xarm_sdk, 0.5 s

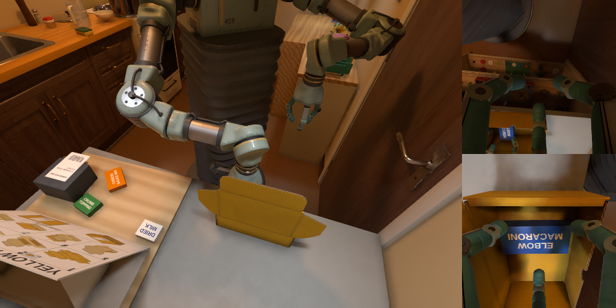R 511 -181 71, 0 0 -100, -30 95 0, 90, tips 0 -53 146, 46 26 146, -46 27 146. L 375 112 182, 0 0 -100, 14 99 0, 41, tips 0 29 146, 24 -14 147, -25 -15 147. Base. Camera 819 -387 649, -62 32 -72, 43 90 3
right.set_servo_cartesian([511.3, -181.2, 70.9, -179.9, 0.3, -162.7])
right.set_gripper_position(537)
right.move_thumb(0.0, -52.8, 146.2)
right.move_index(45.6, 25.9, 146.3)
right.move_middle(-46.2, 26.7, 146.3)
left.set_servo_cartesian([374.5, 112.1, 182.4, 180.0, 0.1, 171.7])
left.set_gripper_position(248)
left.move_thumb(0.0, 28.6, 146.4)
left.move_index(24.5, -14.3, 146.8)
left.move_middle(-25.3, -14.6, 146.8)
base.move(0.0, 0.0, 0.0)

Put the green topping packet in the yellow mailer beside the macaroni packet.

right.set_servo_cartesian([511.4, -181.2, 140.7, -179.9, 0.1, -162.7])
right.move_thumb(0.0, -53.0, 146.2)
right.move_index(46.2, 25.6, 146.1)
right.move_middle(-46.2, 27.0, 146.4)
left.set_servo_cartesian([374.4, 112.2, 182.4, 180.0, 0.1, 171.7])
left.set_gripper_position(250)
left.move_thumb(0.0, 28.9, 146.4)
left.move_index(24.7, -14.3, 146.8)
left.move_middle(-25.8, -14.8, 146.7)
